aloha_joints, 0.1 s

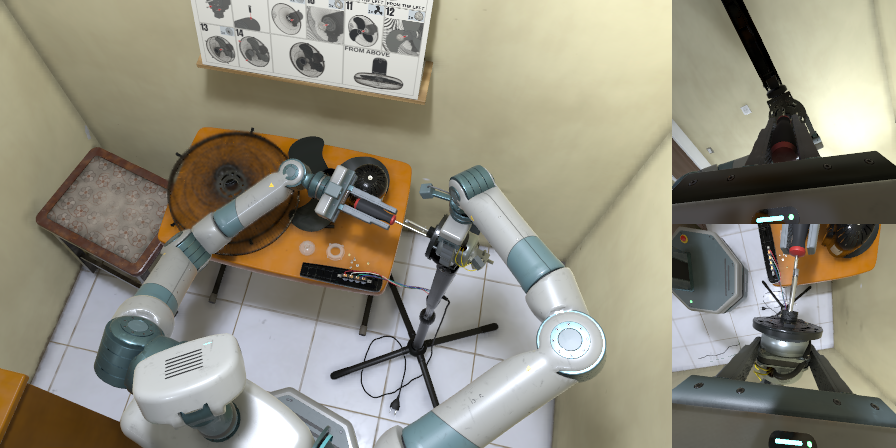R joints 113 32 -110 93 -72 83 -32, 640 -181 984, 0 -2 -100, 100 -2 0, 81. L joints 40 24 -34 89 -60 59 -84, 641 -13 953, 1 -100 2, 96 2 29, 30. Torso joints 627. Base. Camera 37 -262 2259, 36 24 -90, 50 -87 -3
[0.703, 0.426, -0.593, 1.555, -1.045, 1.022, -1.464, 0.23, 1.973, 0.556, -1.917, 1.626, -1.250, 1.447, -0.564, 0.64, 0.627, 0.000, 0.000, 0.000]

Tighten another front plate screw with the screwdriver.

[0.671, 0.370, -0.512, 1.556, -1.128, 1.078, -1.980, 0.16, 1.973, 0.556, -1.917, 1.627, -1.251, 1.445, -0.564, 0.56, 0.627, 0.000, 0.000, 0.000]
